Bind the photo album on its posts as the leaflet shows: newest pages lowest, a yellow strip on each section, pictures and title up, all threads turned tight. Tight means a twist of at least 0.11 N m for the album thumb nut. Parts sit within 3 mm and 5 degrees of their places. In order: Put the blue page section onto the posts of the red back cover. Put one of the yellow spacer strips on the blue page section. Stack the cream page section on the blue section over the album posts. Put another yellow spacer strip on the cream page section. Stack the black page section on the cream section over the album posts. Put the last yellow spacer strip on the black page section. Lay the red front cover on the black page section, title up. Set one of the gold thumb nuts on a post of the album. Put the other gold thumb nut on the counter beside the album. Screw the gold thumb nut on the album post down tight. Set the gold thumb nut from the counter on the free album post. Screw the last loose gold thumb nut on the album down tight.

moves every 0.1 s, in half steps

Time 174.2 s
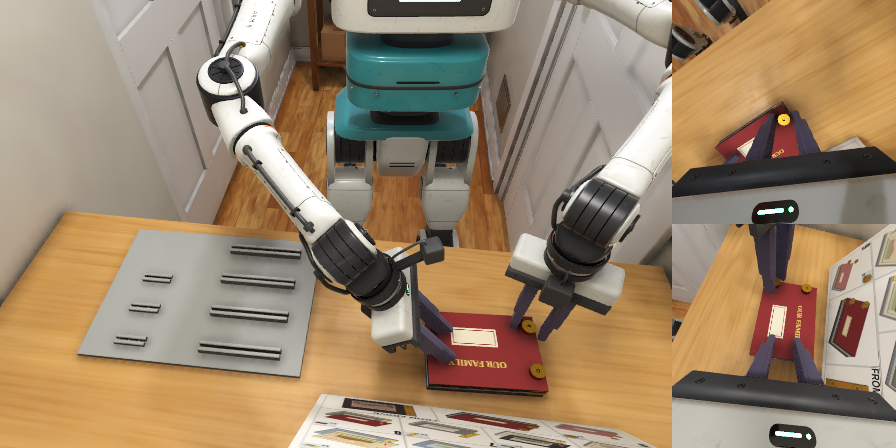C549 R541662330558582496494500400033e462593395 L573663337501600500592500460032e619574392

L497500499498390501500e496484500
L500500500498390501500
L500500500500390500500
L500502500500390500500
L500500500500390500500
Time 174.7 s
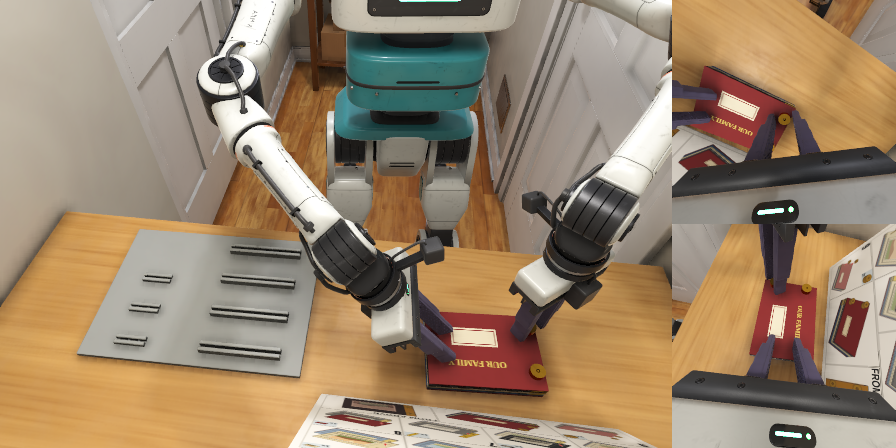C549 R541662330558582496494500400033e462593395 L573663337500600500581500559032e618571392

L502500499500390500500
L501500497500390500500
L500502500500390500500
L500502500500390500500
L500500500500390500500e491484500
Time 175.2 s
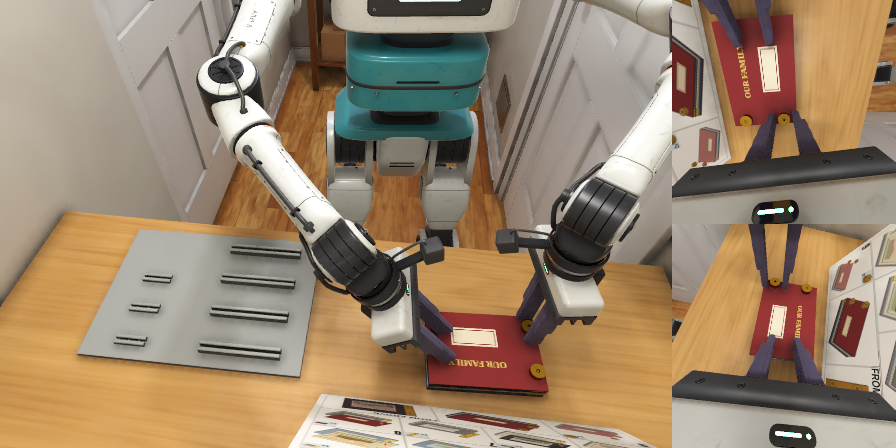C549 R541662330558582496494500400033e462593395 L573663337500600500489500599032e617569392

L500500500500398500500
L498500501500438500500
L500500500500478500500
hold
hold
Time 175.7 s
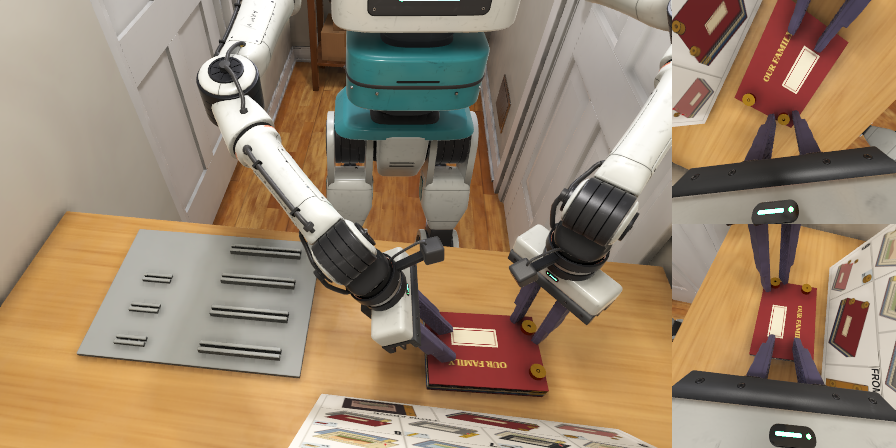C549 R541662330558582496494500400033e462593395 L573663337501600500443501582032e616567392

L502502499500500500483
hold
hold
hold
L500500500501508502500
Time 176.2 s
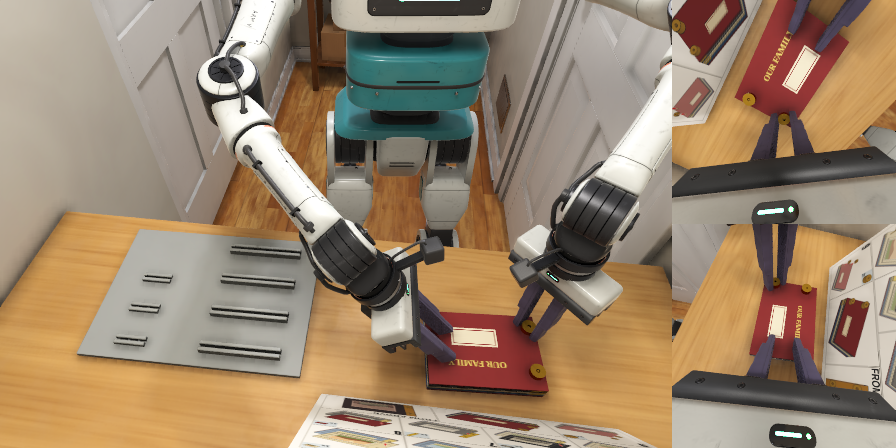C549 R541662330558582496494500400033e462593395 L573663337500600500444501583021e616567392

L500500500501548502492
L500500500500588500500
L499500498500606500500
L499500498500610500500
L500500500500610500500
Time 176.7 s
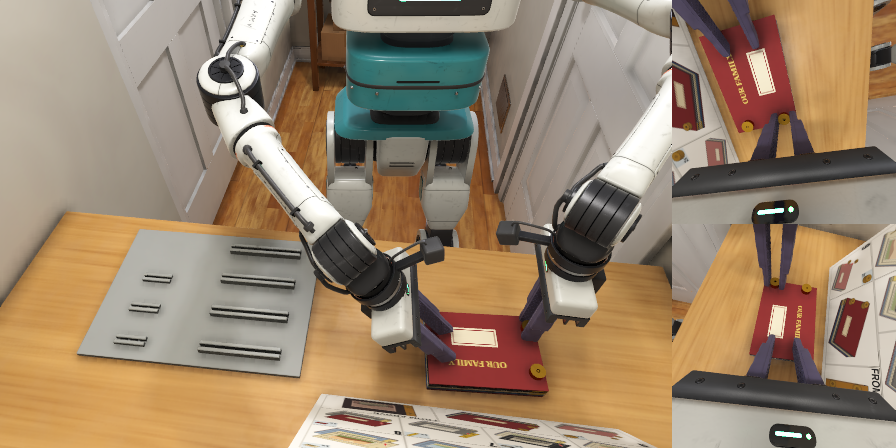C549 R541662330558582496494500400033e462593395 L573663337500600500526500596021e618570392

L500500500500610500500
L500500500500610500500
L500500500500610500500
L500500500500610500500
L500500500500610500500e500500500
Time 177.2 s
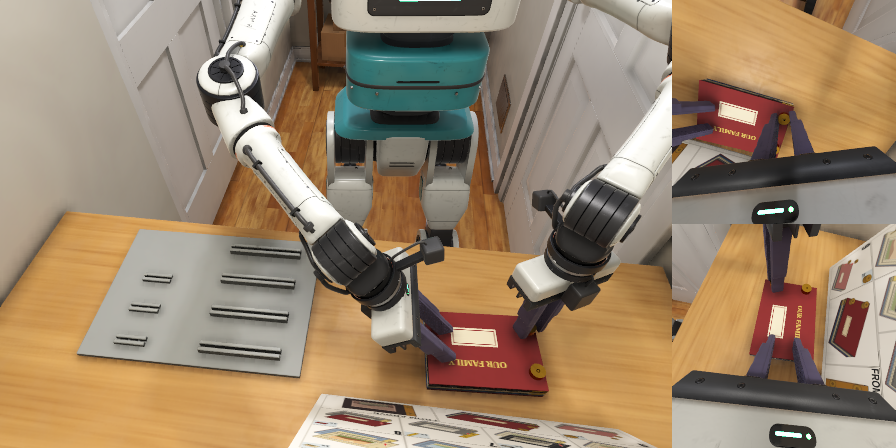C549 R541662330558582496494500400033e462593395 L573663337500600500597500526021e619573392

L500500500500610500500
L500500500500610500500
L500500500500610500500
L500500500500610500500
L500500500500610500500
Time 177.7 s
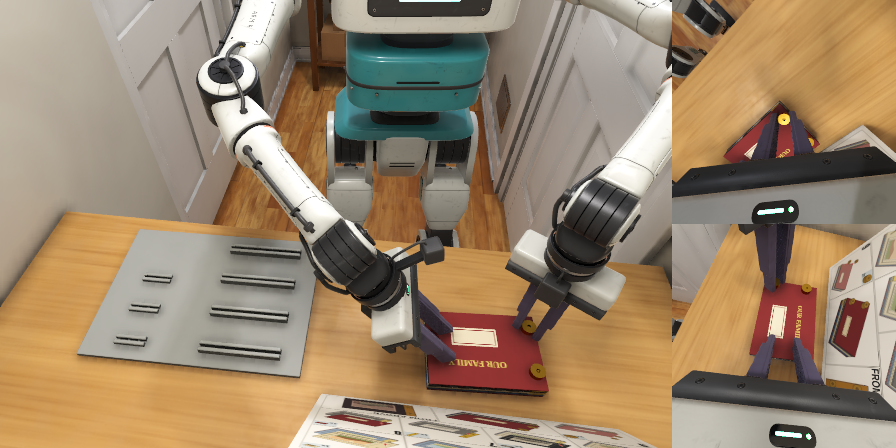C549 R541662330558582496494500400033e462593395 L573663337500600500571500429021e620574392

L500500500500610500500
L500500500500612500500
L500500500500612500500
L500500500500610500500
L500500500499610498500e496500497
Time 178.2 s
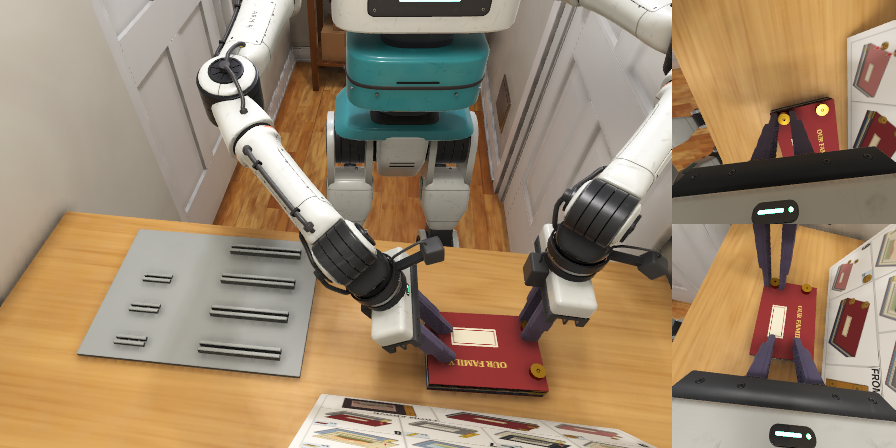C549 R541662330558582496494500400033e462593395 L573663337500600500473500404021e621577392

L500500500499610498500
L500500500500610500500
L500500500502610499500
L500500500502610499500
L500500500500610500500
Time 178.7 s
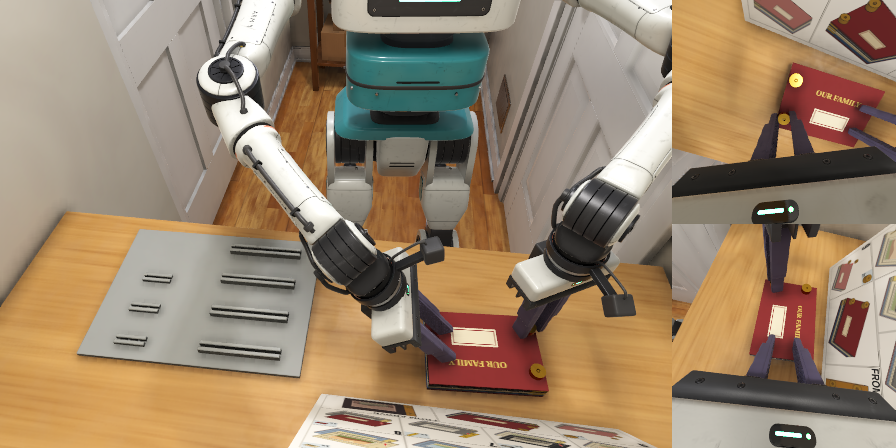C549 R541662330558582496494500400033e462593395 L573663337500600500403500475021e621578392

L500500500500610500500
L499500498500610500500
L499500498502602499500e497498499
L499500498500564500500
L499500498500522500500
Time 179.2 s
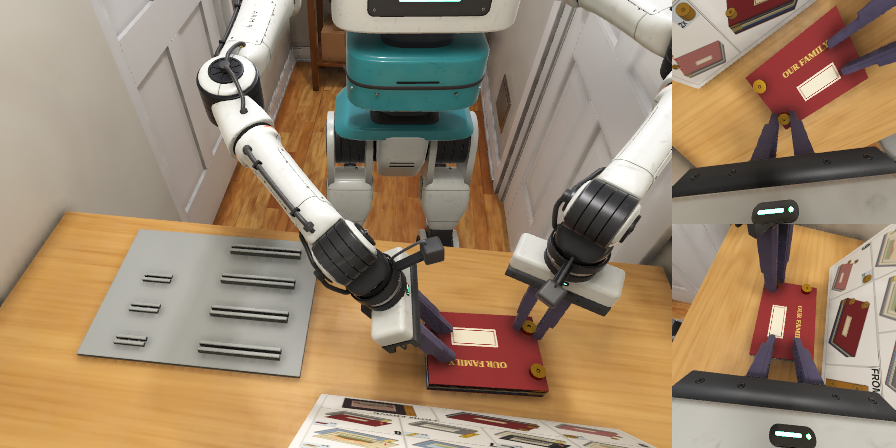C549 R541662330558582496494500400033e462593395 L573663337500600500415500552021e621579392

hold
hold
L500500500500500500511
hold
hold
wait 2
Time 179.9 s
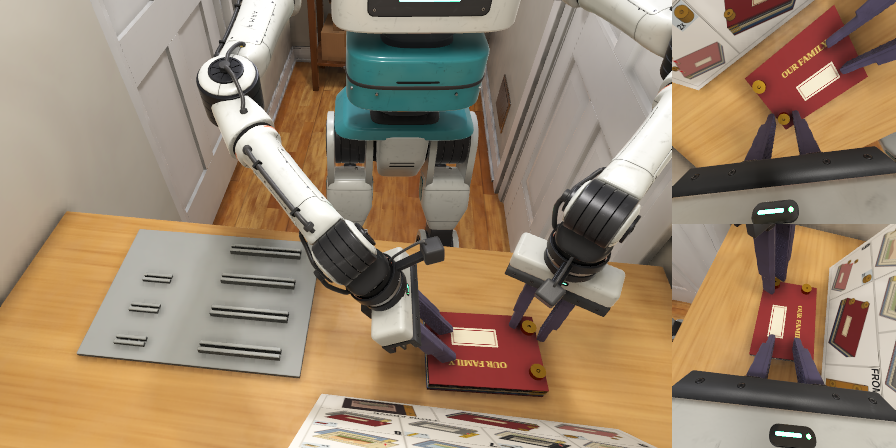C549 R541662330558582496494500400033e462593395 L573663337500600500415500553032e621579392

hold
L499500498500492500500
L499500498500454500500
L500500500500412500500
L500502500500394500500
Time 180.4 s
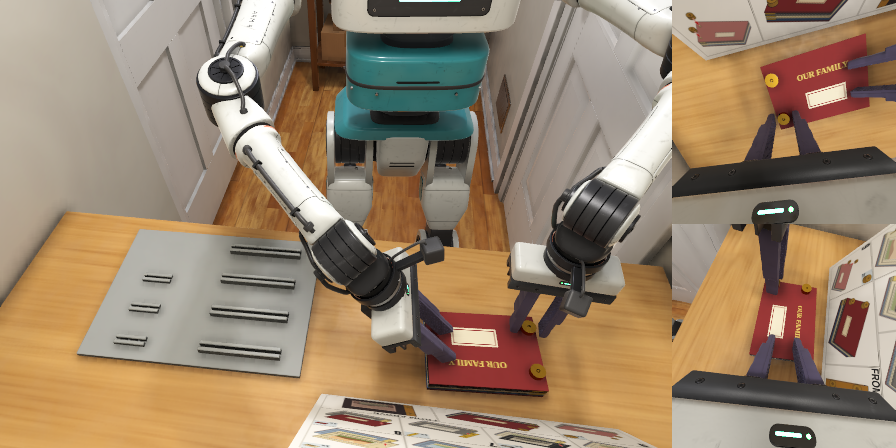C549 R541662330558582496494500400033e462593395 L573663337500600500401500510032e621578392

L502502499500390500500
L500500500500390500500
L500500500500390500500e498490501
L500500500500390500500
L499500498500390500500
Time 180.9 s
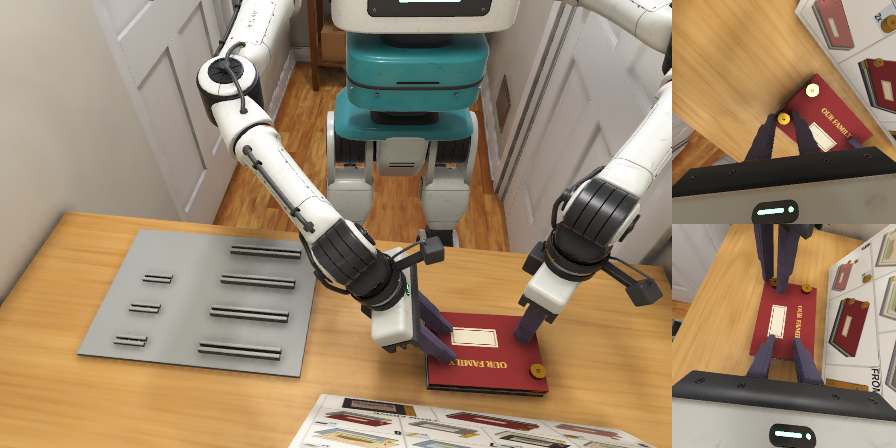C549 R541662330558581496494500400033e462593395 L573663337500600500441500419032e620577392

L500502500500390500500
L502502499500390500500
L502500499500390500500
L499500498500390500500
L499500498498390501500e496490497
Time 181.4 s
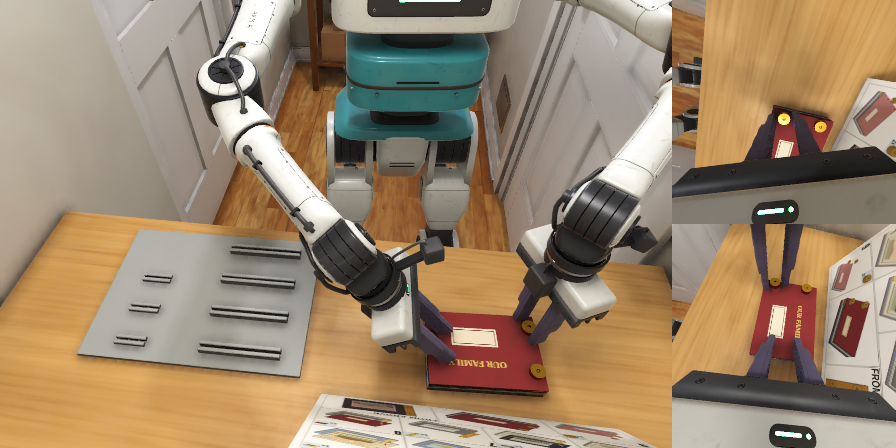C549 R541662330558582496494500400033e462593395 L573663337500600500541500409032e620576392

L500500500498390501500
L500500500500390500500
L500502500500390500500
L500502500500390500500
L500500500500390500500e496488500
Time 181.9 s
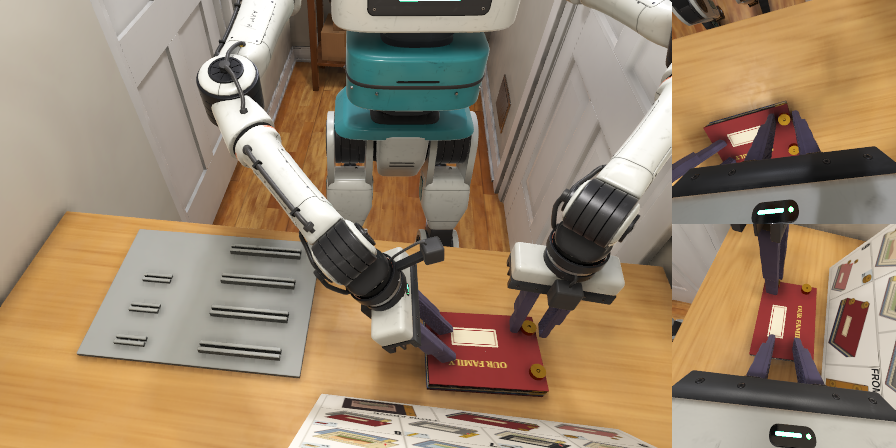C549 R541662330558581496493500400033e462593395 L573663337500600500599500489032e620574392

L499500498500390500500
L500500500500390500500
L500500500500390500500
L502500499500390500500
L499500498500390500500
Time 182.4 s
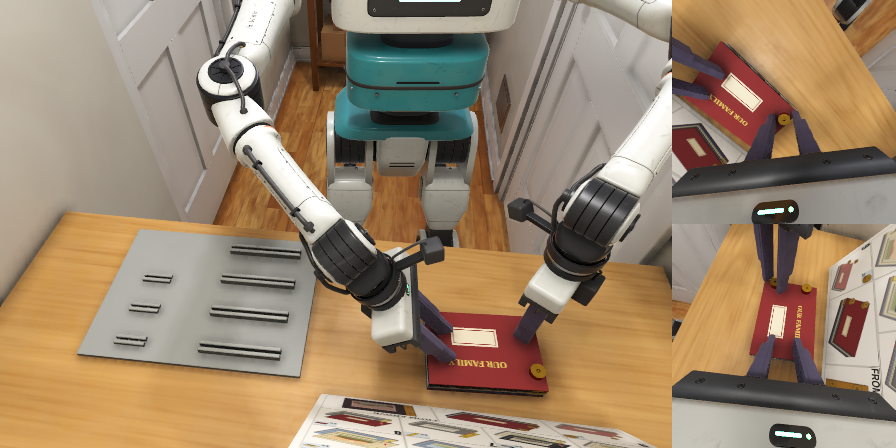C549 R541662330558582496493500400033e462593395 L573663337500600500559500581032e619572392

L500500500500390500500e493486499
L500500500500390500500
L500502500500390500500
L500502500500390500500
L500500500500398500500
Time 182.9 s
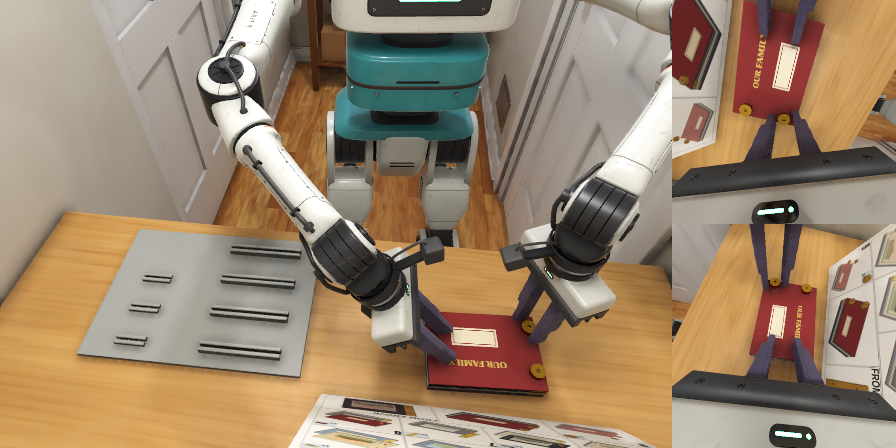C549 R541662330558581496493500400033e462593395 L573663337500600500460501592032e617569392

L500500500500436500500
hold
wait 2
L499500498500500500483
hold
hold
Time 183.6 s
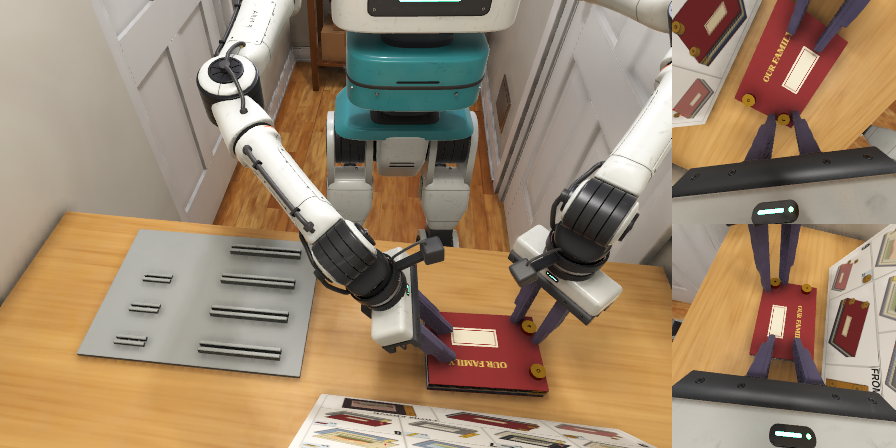C549 R541662330558581496493500400033e462593395 L573663337500600500444501583032e616568392

hold
hold
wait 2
L500500500500500500492
L500500500500526500500
L500500500500570500500
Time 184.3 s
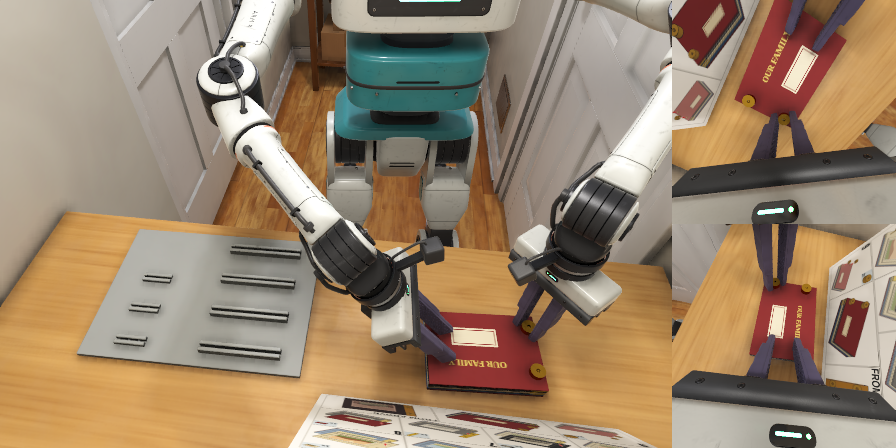C549 R541662330558582496494500400033e462593395 L573663337500600499450501587021e617568392

L500500500502600499500
L500500500502608499500
L502500499500610500500e504508498
L502502499501610502500
L502502499500610500500
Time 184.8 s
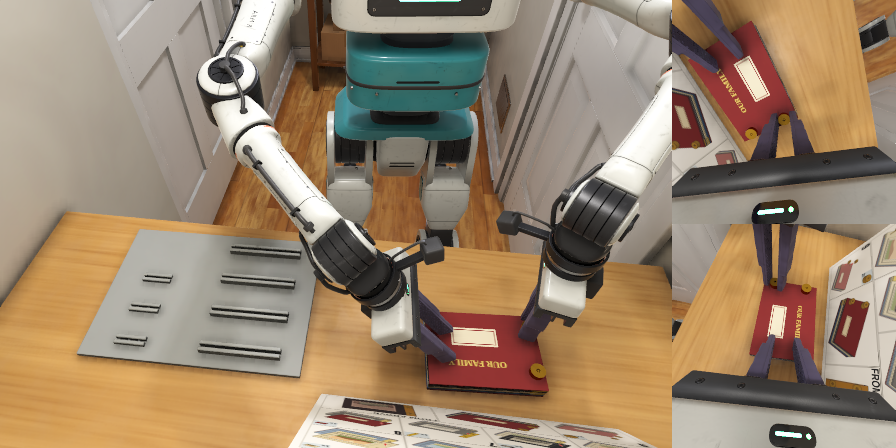C549 R541662330558581496493500400033e462593395 L573663337500600500546500589021e618571392

L501502497500610500500
L501502497500610500500
L501500497500610500500
L499502498500610500500
L500502500500610500500e499502498
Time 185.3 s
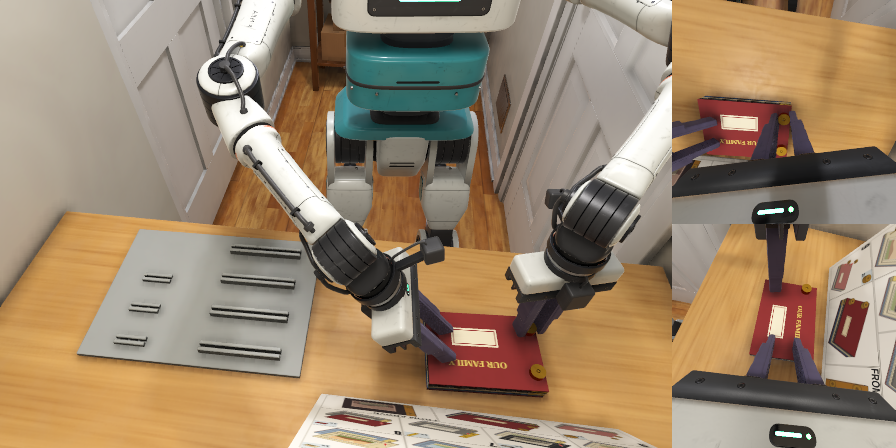C549 R541662330558581496493500400033e462593395 L573663337500600500600500504021e619574392

L500502500500610500500
L497502499500610500500
L497500499500610500500
L497500499500610500500
L497502499500612500500
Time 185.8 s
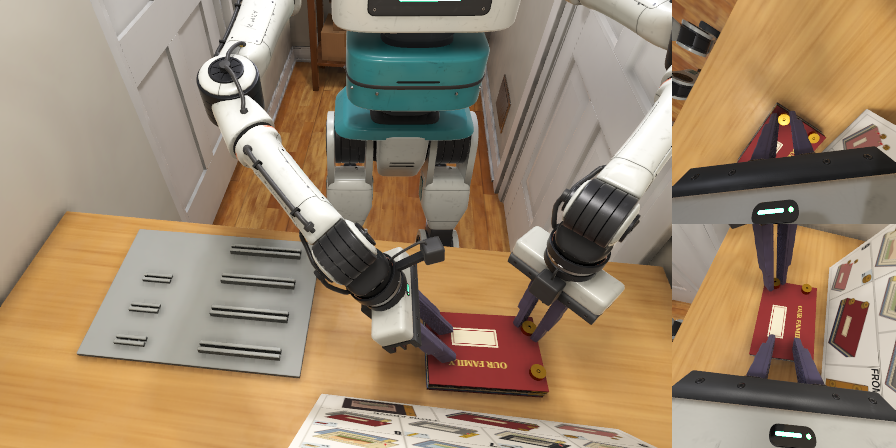C549 R541662330558582496493500400033e462593395 L573663337501600500554499416021e620575392

L498500501501610502500
L498502501501610502500
L498502501502610499500
L498502501502610499500
L498502501502610499500e498500501
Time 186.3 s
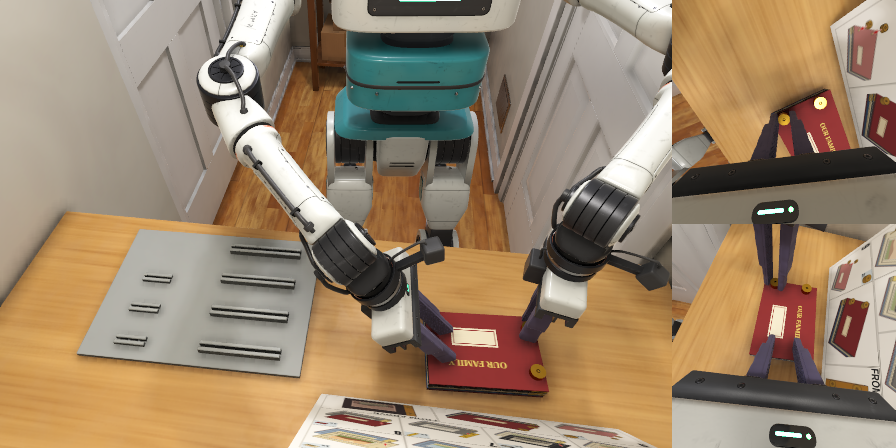C549 R541662330558581496493500400033e462593395 L573663337501600499454500411021e621577392

L498502501503610501500
L498502501502610499500
L498500501500610500500
L498500501500612500500
L498502501502612499500
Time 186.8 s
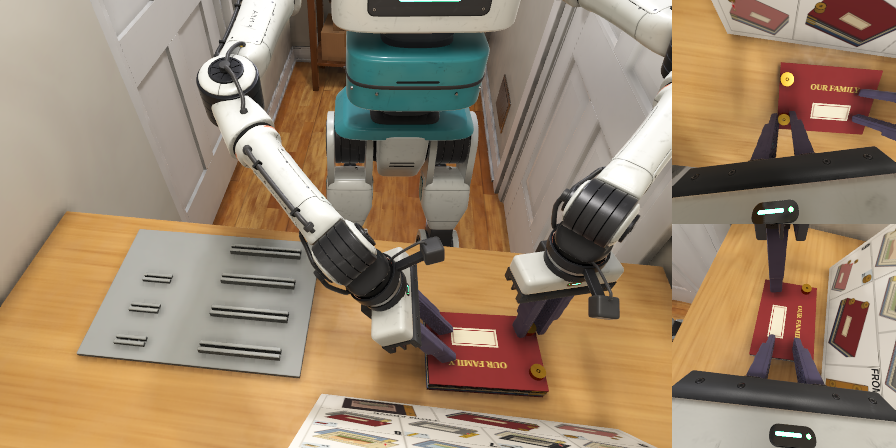C549 R541662330558581496494500400033e462593395 L573663337500600499400500496021e621578392

L498502501502610499500
L498500501502584499500
L501500502500540500500
hold
hold
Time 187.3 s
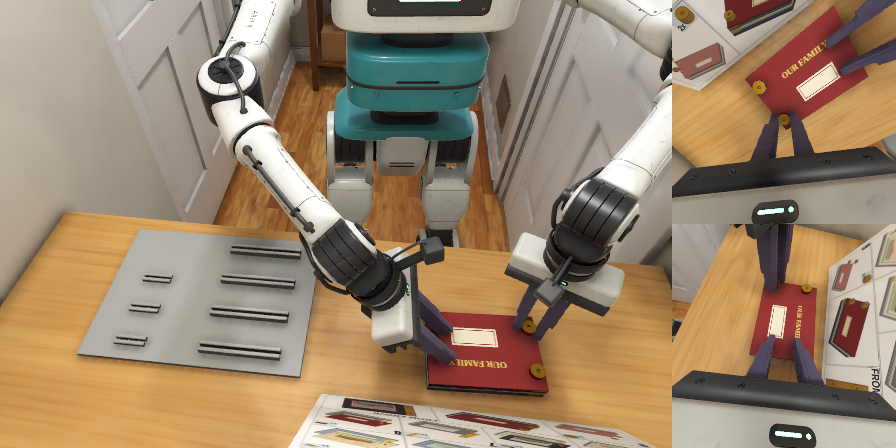C549 R541662330558581496494500400033e462593395 L573663337500600499415501553021e621579393

L500500500
L500500500502500499511
hold
hold
hold
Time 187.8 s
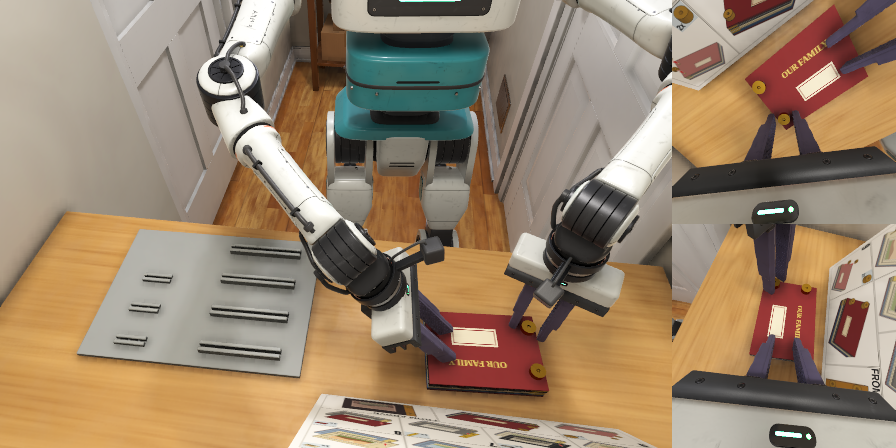C549 R541662330558581496494500400033e462593395 L573663337501600500415500553032e621579392

hold
hold
L499502498500476500500
L500502500498430501500e501492497
L500502500498400501500
L502500499500392500500
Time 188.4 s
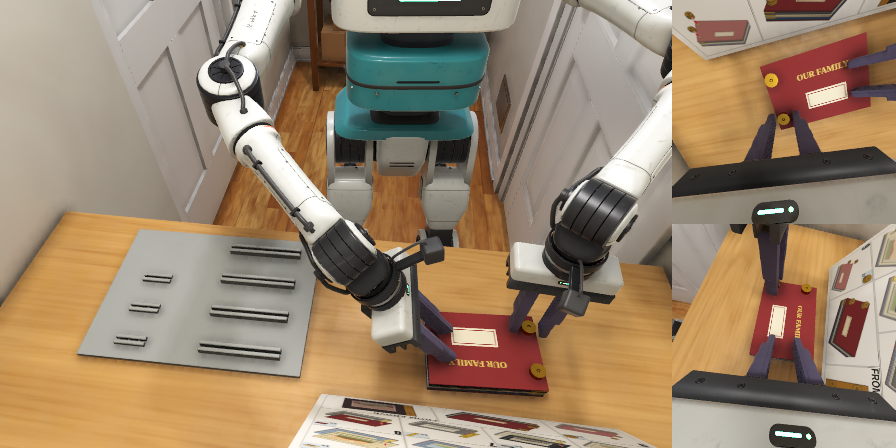C549 R541662330558581496494500400033e462593395 L573663337500600499401500511032e621578392

L501500497501390502500
L499500498500390500500
L500500500500390500500
L500500500500390500500e498490501
L502500499500390500500
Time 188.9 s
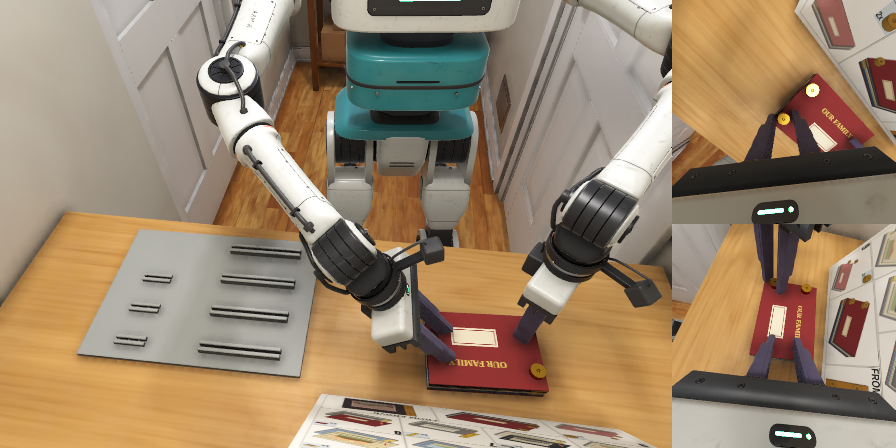C549 R541662330558581496494500400033e462593395 L573663337500600500441500419032e620577392

L500500500500390500500
L500502500500390500500
L500500500498390501500
L500500500498390501500
L500500500500390500500e495490498
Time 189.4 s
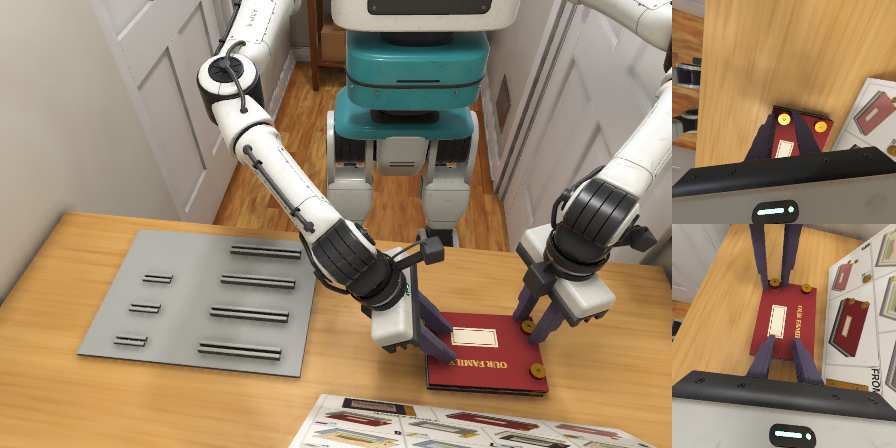C549 R541662330558581496494500400033e462593395 L573663337500600500540500408032e620576392

L499500498500390500500
L499500498500390500500
L500502500500390500500
L500500500500390500500
L500500500500390500500
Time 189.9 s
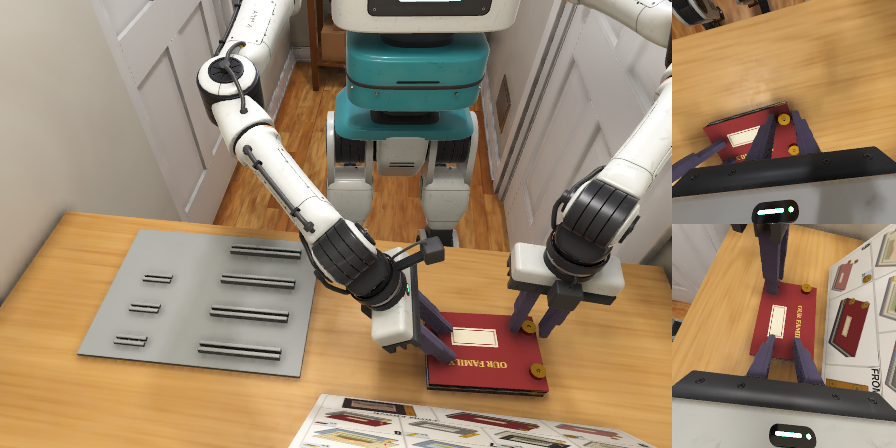C549 R541662330558582496493500400033e462593395 L573663337500600500599500489032e619574392

L499500498500390500500e496486502
L499500498500390500500
L500500500500392500500
L500502500500392500500
L502500499500390500500
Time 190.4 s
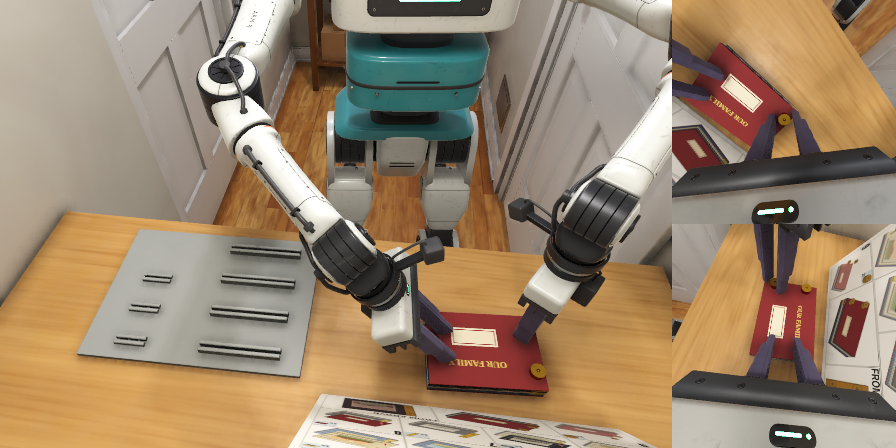C549 R541662330558581496493500400033e462593395 L573663337500600500560500580032e618571392

L502500499500390500500
L500500500500390500500
L500502500500390500500
L499500498500390500500e487486497
L500500500502414499500
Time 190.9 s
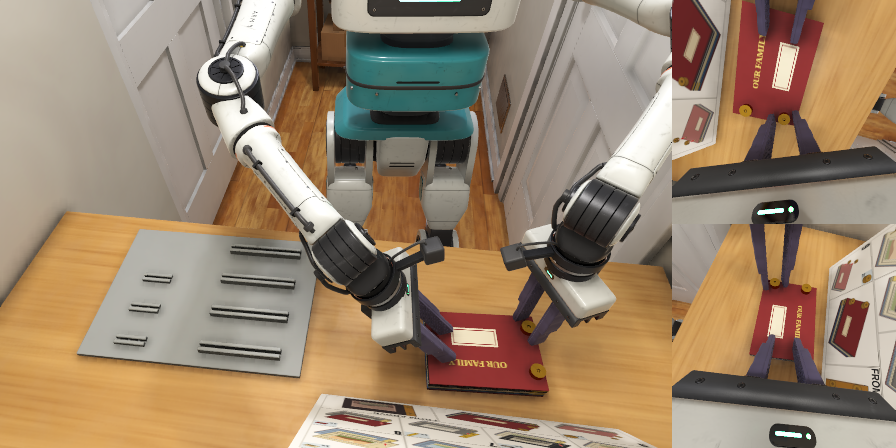C549 R541662330558582496493500400033e462593395 L573663337500600500460500592032e617569392

L500500500500460500500
L500500500500490500500
hold
hold
L499502498500502500483
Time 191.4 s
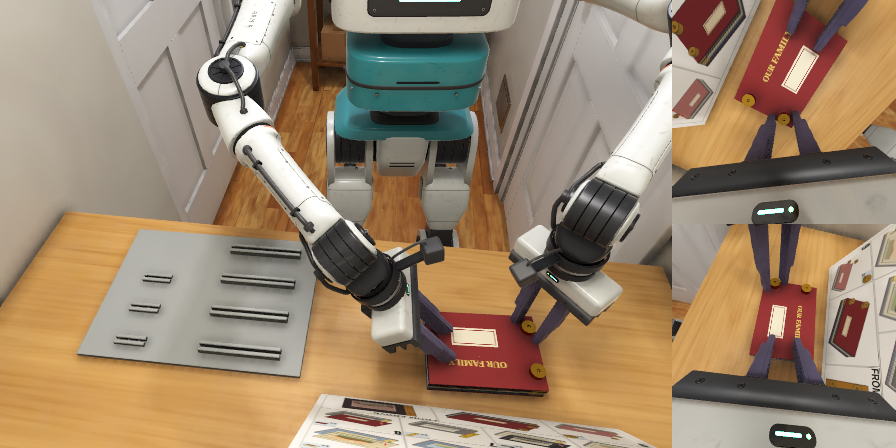C549 R541662330558581496493500400033e462593395 L573663337500600500444500583032e616568392

hold
hold
hold
hold
hold
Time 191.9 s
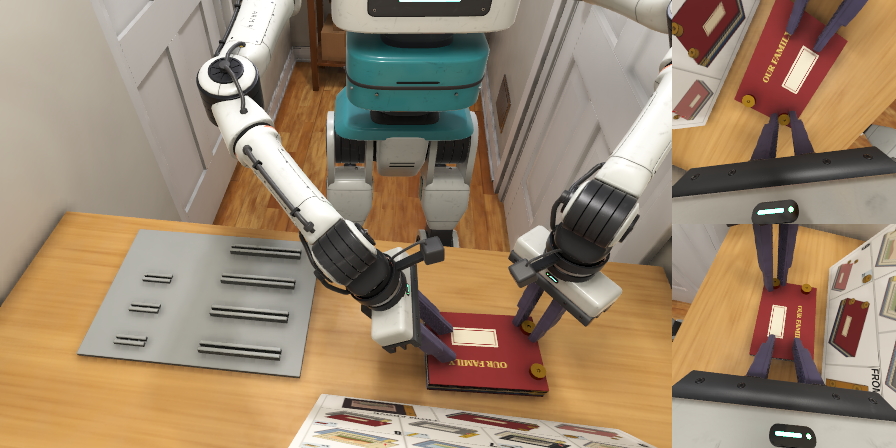C549 R541662330558581496493500400033e462593395 L573663337500600500445500583021e616568392

L500500500500524500500
L500500500500568500491
L500500500500600500500
L502500499500608500500
L502500499500610500500
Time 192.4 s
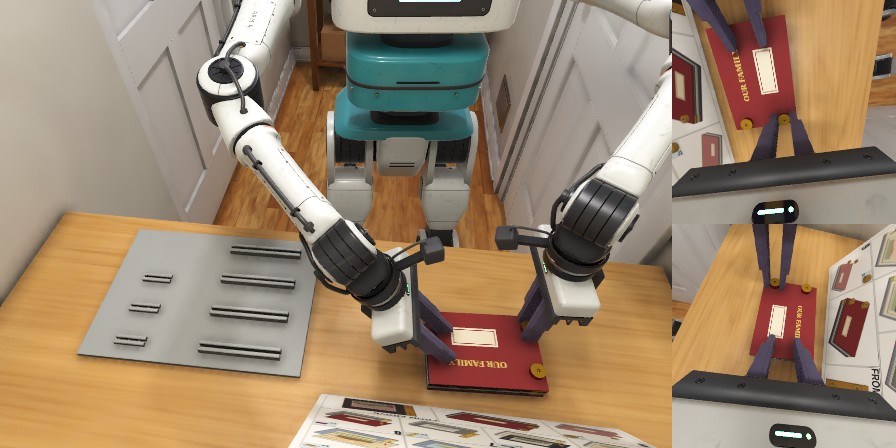C549 R541662330558581496493500400033e462593395 L573663337500600500517500599021e618570392

L502500499500610500500
L502500499500610500500
L502500499500610500500
L499500498500610500500
L499500498500610500500e496502497
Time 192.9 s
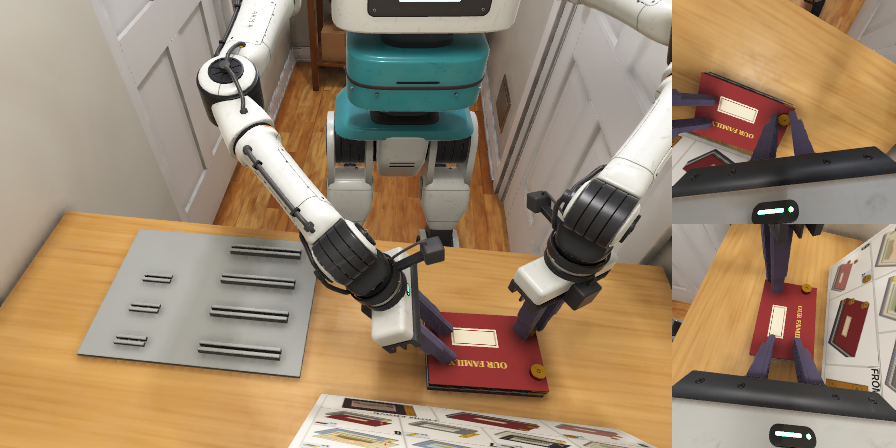C549 R541662330558581496493500400033e462593395 L573663337500600500594500534021e619573392

L500500500500610500500
L500500500500610500500
L500500500500610500500
L497500499500610500500
L497500499500610500500
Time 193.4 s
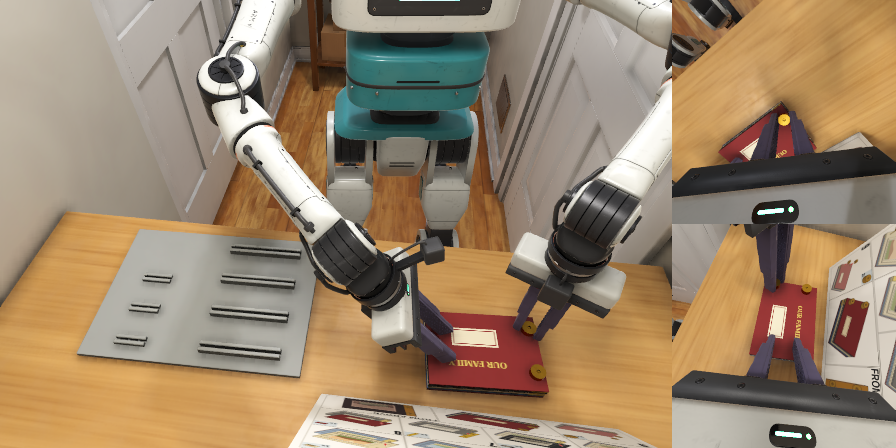C549 R541662330558581496493500400033e462593395 L573663337500600500577500436021e620575392

L497500499500610500500
L497500499500610500500
L498500501500610500500
L496500502500610500500
L496500502500610500500
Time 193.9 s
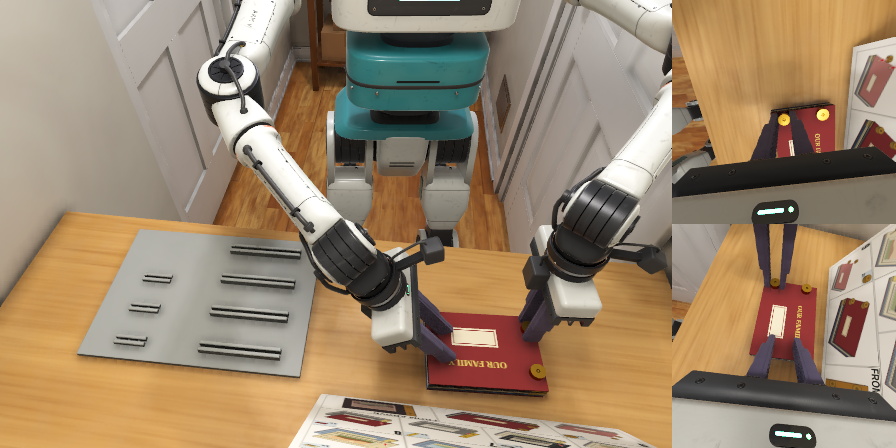C549 R541662330558582496494500400033e462593395 L573663337501600500484500401021e620577392

L498500501500610500500e500498500
L497500499500610500500
L498500501500610500500
L498500501503610501500
L498500501502610499500
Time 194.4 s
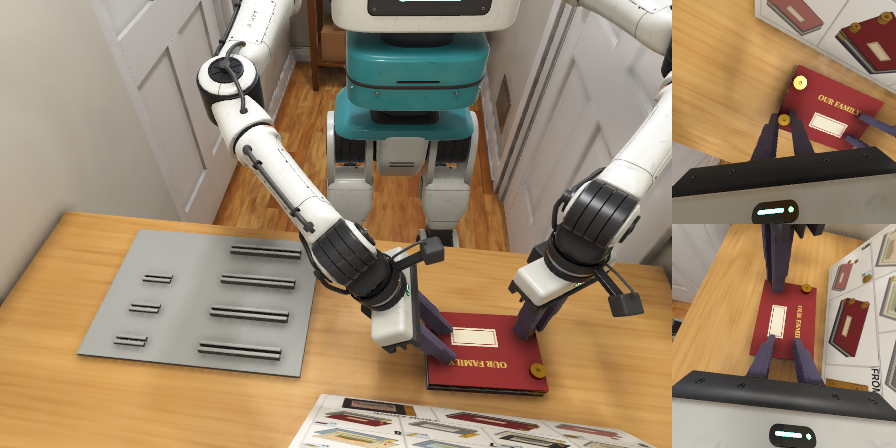C549 R541662330558582496494500400033e462593395 L573663337500600500406500465021e621578392

L498500501500610500500
L500500500500610500500
L500500500502610499500
L500500500502586499500
L500500500500540500500
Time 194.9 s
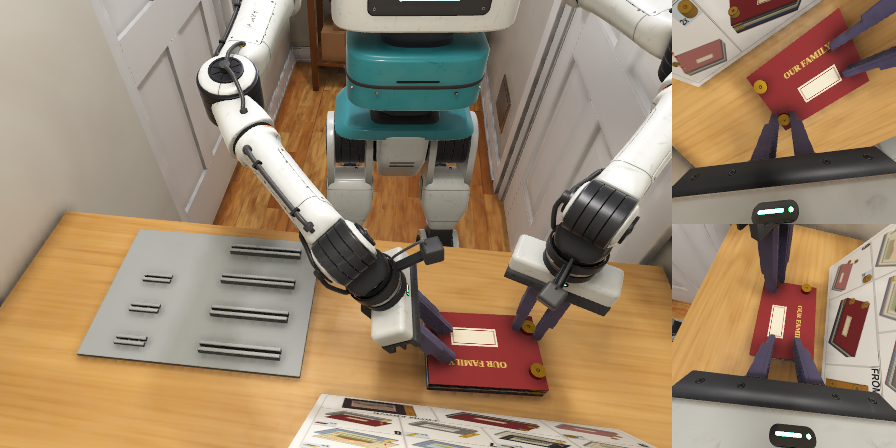C549 R541662330558582496494500400033e462593395 L573663337500600500414500552021e621580392

L500500500500510500500
hold
hold
L502500499500500500511
hold
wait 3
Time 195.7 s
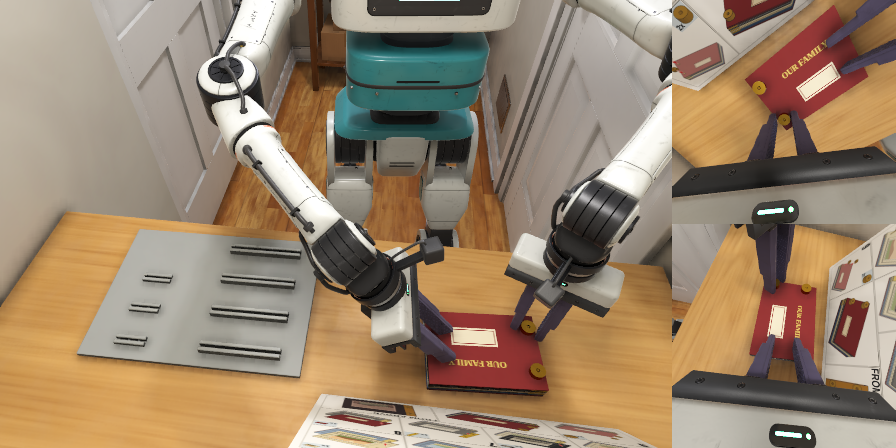C549 R541662330558582496494500400033e462593395 L573663337500600500415500553032e621580392

hold
L498502501500474500500
L498502501500430500500e499490498
L500500500500400500500
L501500497500392500500
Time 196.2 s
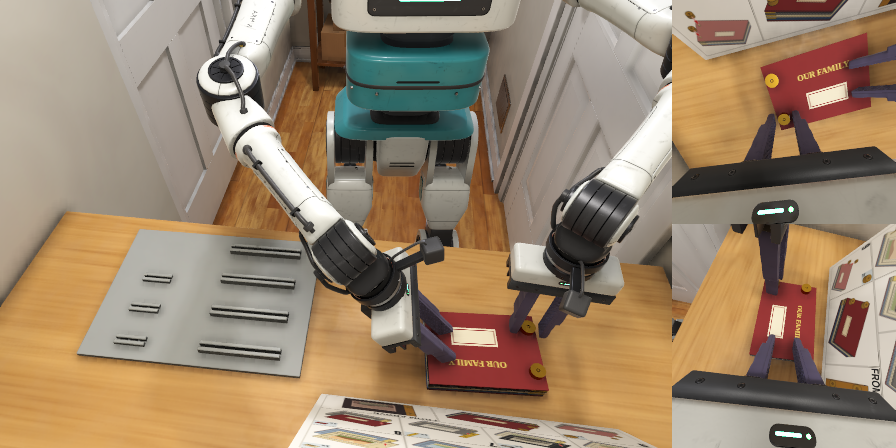C549 R541662330558582496494500400033e462593395 L573663337500600500401500510032e621578392

L500502500500390500500
L500500500500390500500
L500500500500390500500
L501500497500390500500
L499500498500390500500
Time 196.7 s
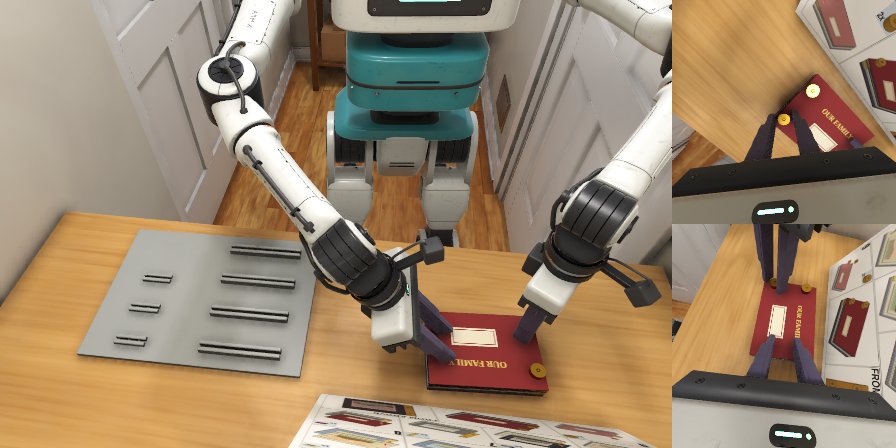C549 R541662330558582496494500400033e462593395 L573663337501600500441500419032e620578392

L500500500498390501500e500488500
L500502500498390501500
L500502500500390500500
L500500500500390500500
L500500500500390500500
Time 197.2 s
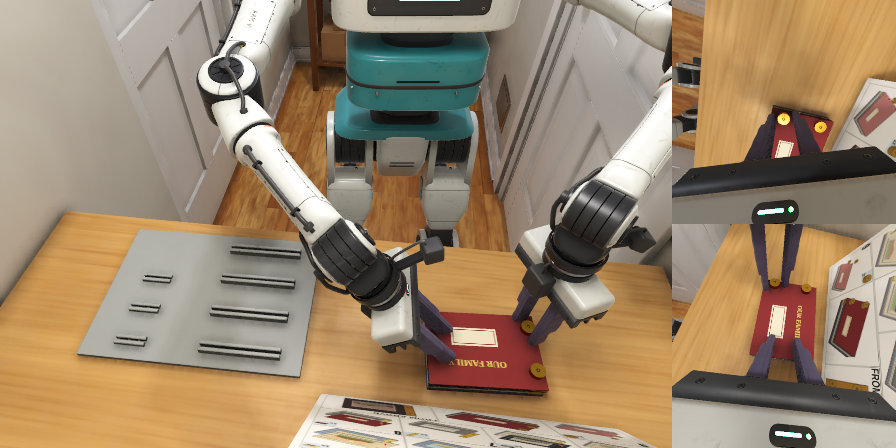C549 R541662330558582496494500400033e462593395 L573663337500600500541500409032e620576392

L502500499500390500500
L499500498500390500500
L499500498498390501500e497488499
L500500500498390501500
L500500500500390500500
